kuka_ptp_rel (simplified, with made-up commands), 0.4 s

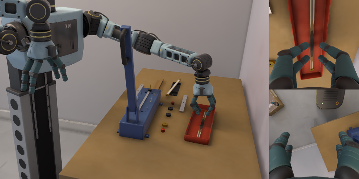R joints -3 119 24 132 -55 84 137, 329 -262 305, 0 0 -100, 0 100 0, 112, tips 19 -66 131, 19 66 131, -19 66 131, -19 -66 131. L joints 68 28 -62 43 -120 80 27, 648 318 71, 14 4 -99, 95 26 15, 23, tips 19 20 131, 19 -20 131, -19 -19 131, -19 19 131. Torso joints 708. Base. Camera 1034 -813 640, -51 77 -38, 82 57 3

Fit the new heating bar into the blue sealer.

L: PTP_REL {A1 0.43, A2 0.46, A3 0.06, A4 1.04, A5 0.13, A6 0.90, A7 0.44}
L: GRIP(23.1)
